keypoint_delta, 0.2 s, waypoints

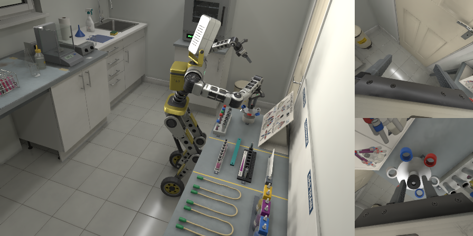R 604 979 1711, 0 100 0, -82 0 -58, 42. L 639 792 2187, 69 71 14, 19 0 -98, 110. Base. Camera 1886, 3 55 84, 100 -6 0

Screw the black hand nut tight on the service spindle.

R500500500478500519522500481 B500500500
